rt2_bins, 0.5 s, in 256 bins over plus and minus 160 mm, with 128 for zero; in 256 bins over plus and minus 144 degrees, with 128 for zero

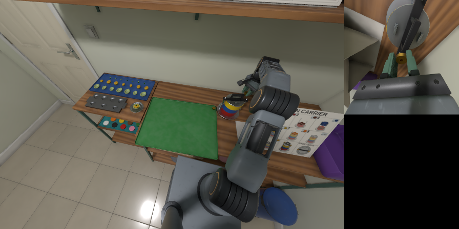R 645 -146 222, 1 0 -100, 78 62 0, 24. Base. Head 14 55. Camera 9 184 744, 55 14 -82, 25 -97 0

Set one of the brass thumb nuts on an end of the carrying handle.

0 136 105 108 128 128 133 254 128 128 128 128 128
